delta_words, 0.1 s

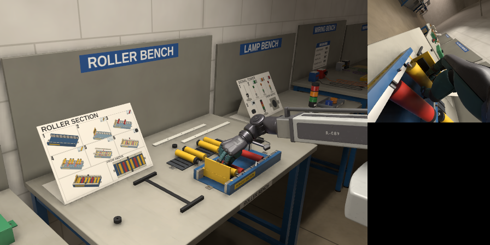R 170 640 1187, -43 90 5, -66 -27 -70, 25, tips 15 25 122, 23 65 123, 6 65 122, -8 28 64, -17 31 57. Base. Camera 704, 0 35 94, 100 -1 0

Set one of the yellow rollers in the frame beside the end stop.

R down 8 near 1 tipaway 0 close 15t503520493i499487497m499494498r500500499l501500501 B500500500
